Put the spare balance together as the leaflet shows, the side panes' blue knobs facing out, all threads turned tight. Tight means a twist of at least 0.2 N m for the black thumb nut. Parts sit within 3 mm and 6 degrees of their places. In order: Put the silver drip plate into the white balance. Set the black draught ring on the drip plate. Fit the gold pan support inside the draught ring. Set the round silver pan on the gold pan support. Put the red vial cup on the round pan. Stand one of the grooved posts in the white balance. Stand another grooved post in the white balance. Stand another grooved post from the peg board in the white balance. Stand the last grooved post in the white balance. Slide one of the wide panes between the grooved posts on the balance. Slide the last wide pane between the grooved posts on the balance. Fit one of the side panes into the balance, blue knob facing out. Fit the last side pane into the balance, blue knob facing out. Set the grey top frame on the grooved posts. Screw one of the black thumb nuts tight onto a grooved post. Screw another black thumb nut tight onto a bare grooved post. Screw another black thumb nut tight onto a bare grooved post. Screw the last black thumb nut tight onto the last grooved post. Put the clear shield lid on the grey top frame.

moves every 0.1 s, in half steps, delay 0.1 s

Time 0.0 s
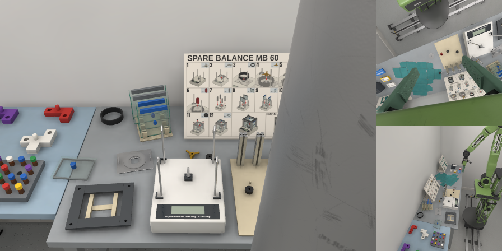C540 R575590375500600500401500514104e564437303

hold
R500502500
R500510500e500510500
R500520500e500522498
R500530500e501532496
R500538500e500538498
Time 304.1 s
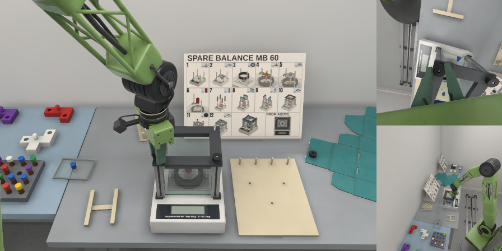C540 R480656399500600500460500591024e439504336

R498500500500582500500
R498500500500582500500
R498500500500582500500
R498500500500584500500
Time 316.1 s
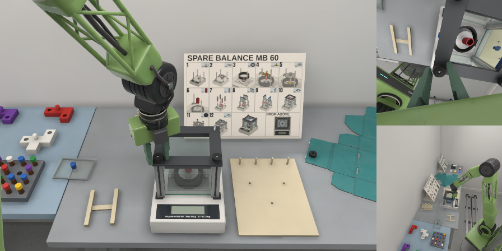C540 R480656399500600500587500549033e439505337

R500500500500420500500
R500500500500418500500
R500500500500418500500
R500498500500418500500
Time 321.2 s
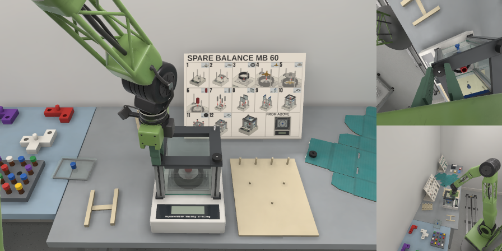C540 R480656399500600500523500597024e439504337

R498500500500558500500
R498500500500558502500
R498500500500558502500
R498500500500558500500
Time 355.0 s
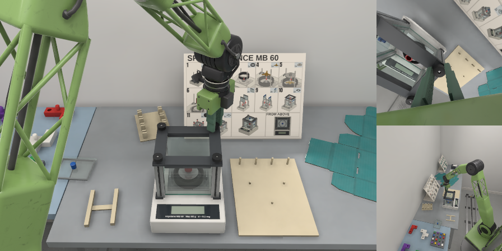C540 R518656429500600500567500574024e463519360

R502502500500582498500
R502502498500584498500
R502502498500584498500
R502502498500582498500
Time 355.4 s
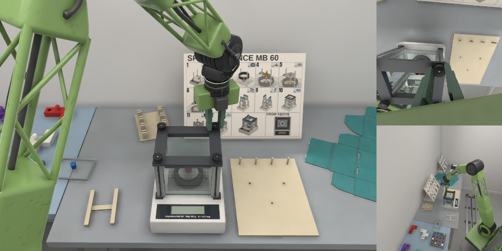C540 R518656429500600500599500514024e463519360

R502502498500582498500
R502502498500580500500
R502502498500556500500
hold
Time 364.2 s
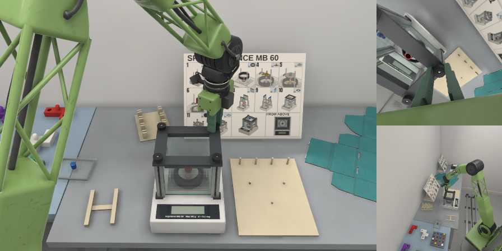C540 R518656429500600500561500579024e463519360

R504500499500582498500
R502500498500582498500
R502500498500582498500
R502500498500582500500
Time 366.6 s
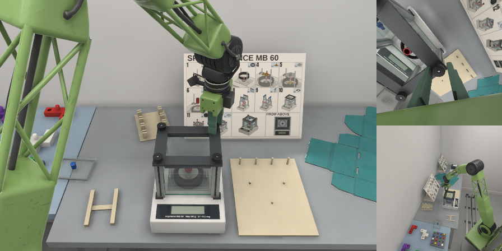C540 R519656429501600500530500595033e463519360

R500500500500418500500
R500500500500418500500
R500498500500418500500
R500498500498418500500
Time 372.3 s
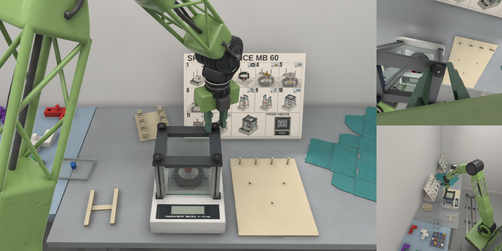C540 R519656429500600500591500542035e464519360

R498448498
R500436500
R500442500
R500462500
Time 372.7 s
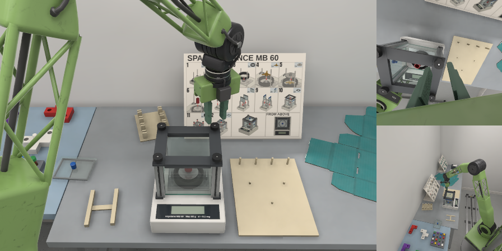C540 R519647429500600500591500542035e460516355

R500482500
R500494500
hold
hold
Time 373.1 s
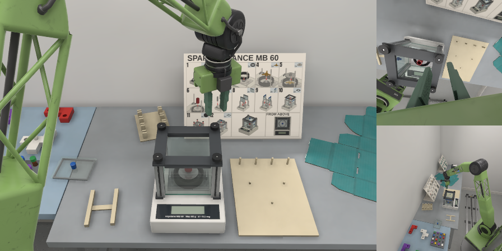C540 R519641429500600500591500542035e458514353

B499501501
B494508510
B486520526
B477533541
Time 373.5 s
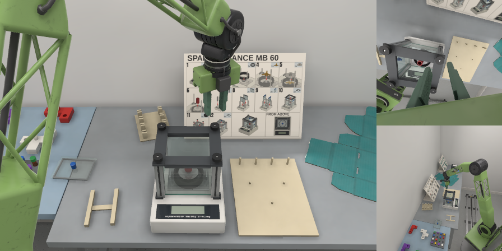C540 R514642431500600500590500543035e452515355

B473540550
B475540549
B481533539
B490520523
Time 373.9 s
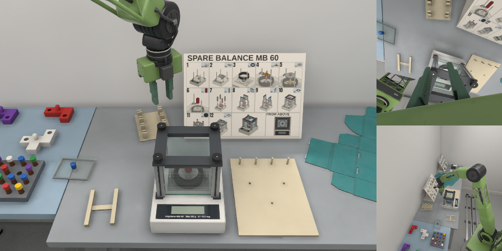C540 R476641445500600500584500554035e428514361

hold
hold
hold
hold
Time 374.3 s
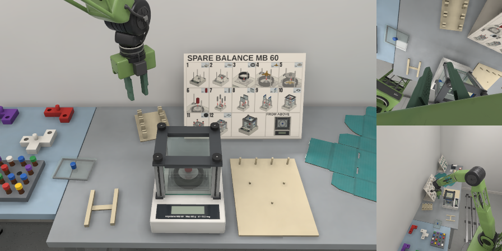C540 R464641448500600500582500558035e419515363

hold
hold
R498496500500492500495
R494494499500484500500
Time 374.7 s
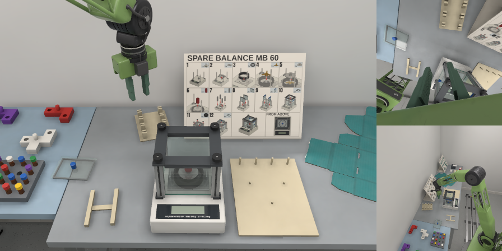C540 R465641448500600500581500558035e419514363

R480506497500468500500
R464526495500454500500
R453540491500444500500
R447546490500438500500
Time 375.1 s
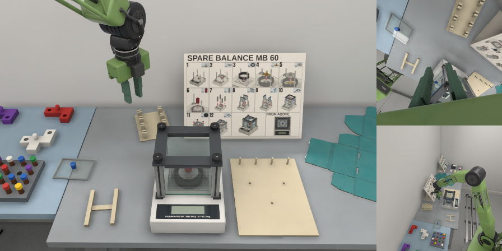C540 R458646447500600500559500581030e417514363

R445548492500436500500
R445550492500436500500
R445550490500436502500
R445550490500436502500
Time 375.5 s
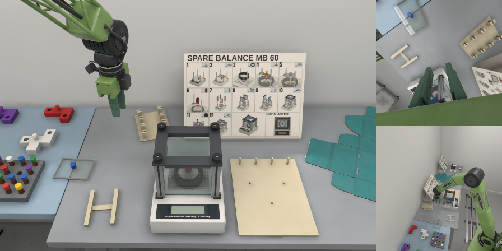C540 R447655445500600500521500598030e414514366

R445550490500436500500
R445548490500436500500
R445548490500436500500
R447550490500436500500
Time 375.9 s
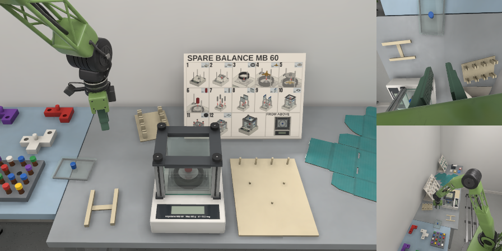C540 R434667443500600500468500595030e409516371

R445550490500434500500
R445550492500434502500
R445550490500436502500
R447548490500436500500
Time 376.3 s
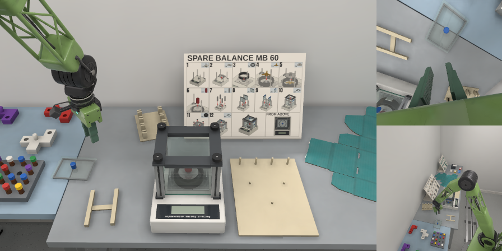C540 R424676441500600500431500573030e407518376

R445548490500436500500
R445550492500436500500
R450546493500442500500
R455540492500448500500
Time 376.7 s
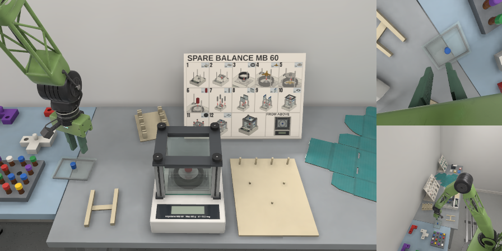C540 R411688439500600500404500529030e401523385

R469528494500462502500
R480518497500476502500
R492508499500490500500
hold
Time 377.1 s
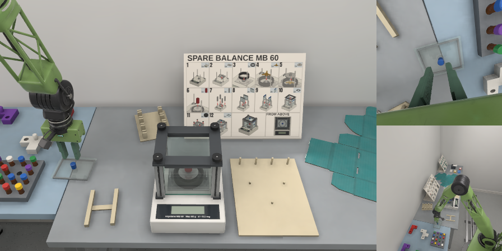C540 R406692438500600500400500509030e399525389

R500500500500500500500
R500500500
hold
hold
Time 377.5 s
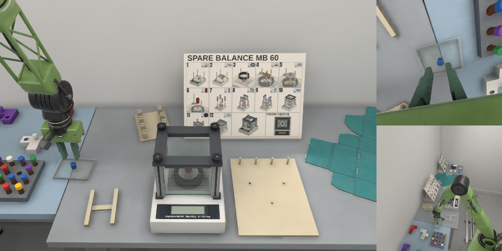C540 R406692438500600500400500509030e398525389

R500506500
R498512500
R496524501
R496534501
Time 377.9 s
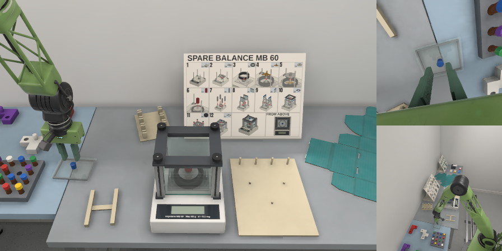C540 R406694438500600500400500509030e398526390

R498540500
R500538498
R500528500
R500518500
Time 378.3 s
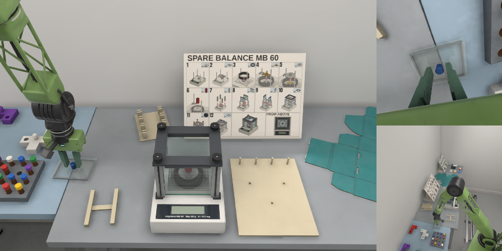C540 R406702438500600500400500509030e399530397

R498508500
hold
R500500500
R500500500502500500479
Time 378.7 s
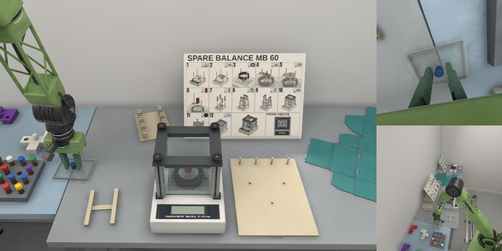C540 R405704438500600500400500509030e399532399

R500500500
R500498500500500500500
hold
R500500500
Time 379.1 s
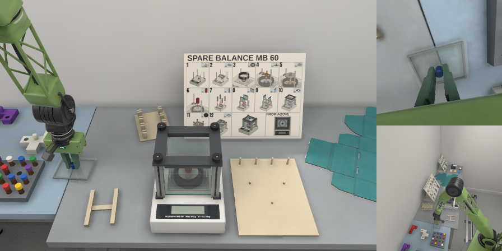C540 R405704438500600500400500509016e399532399

hold
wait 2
R500486500
R500470500
R500446498
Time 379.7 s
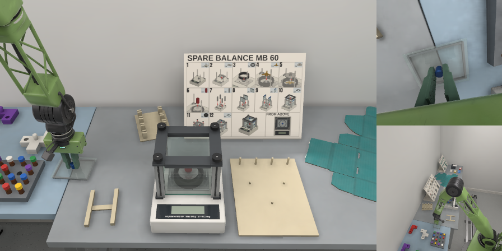C540 R405703438500600500400500509016e399531398

R500426500
R500402500
R502392500500498500500
R510388497
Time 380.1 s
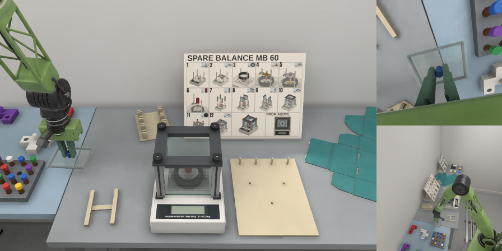C540 R405688438500600500400500509016e397522385

R521390495500498500500
R540398490
R561412484500498500500
R582432479
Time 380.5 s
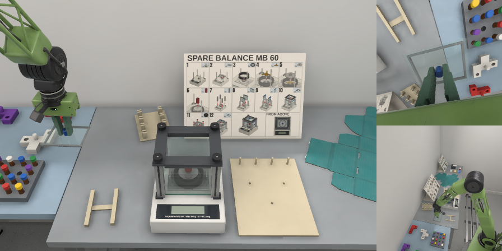C540 R410664437500600501400500507016e396512365

R594450475498498500500
R603464472
R607472473500498498500
R609476471500498498500
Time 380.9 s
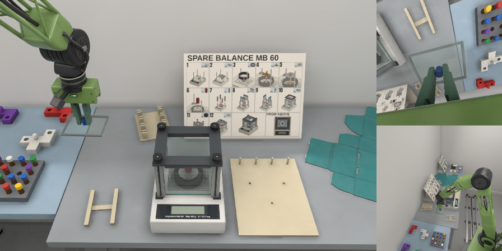C540 R429652432499600500400499506016e403508354

R609478471
R607478471500498500500
R607478471
R609478471
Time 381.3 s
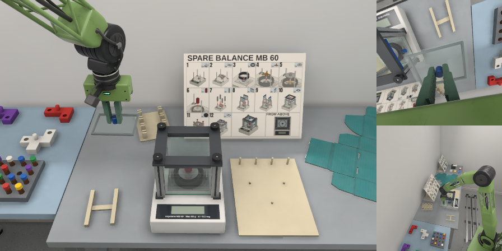C540 R452647426499600500400499504016e412508349

R609478473498498498500
R607478473
R607478473500498498500
R607484471
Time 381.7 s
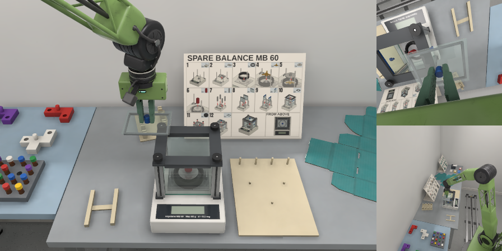C540 R476642420499600500400499503016e421509347

R603496472500498498500
R582530479
R553560485
R525560493
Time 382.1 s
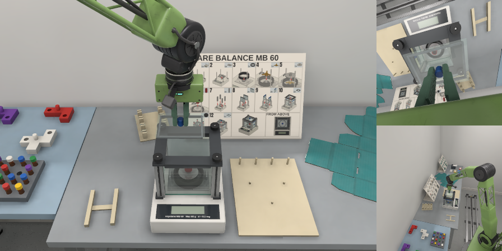C540 R496643415499600500400499502016e432512347

R506540499
R498518500500500500500
hold
hold
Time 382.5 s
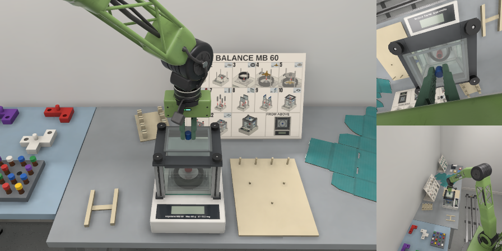C540 R500652414500600500400500502016e437515350

hold
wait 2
R498504500
R498508500
R500510500
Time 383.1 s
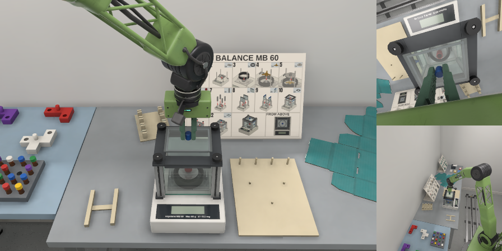C540 R500652414500600500400500502016e438515350

R500510500
R500510500
R500510500
R500510500
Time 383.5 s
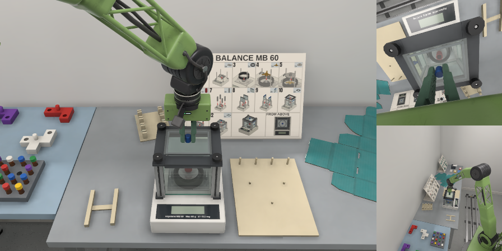C540 R499655414500600500400500502016e438515351

R498510500
hold
hold
hold
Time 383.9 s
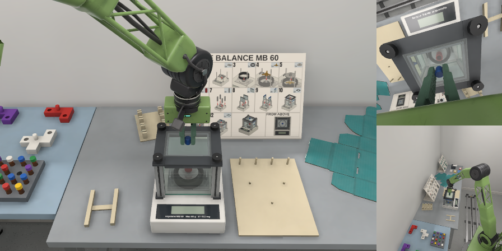C540 R499656414500600500400500502016e439516352

R500502500502500502511
hold
R502502500500500500500
R500500500
hold
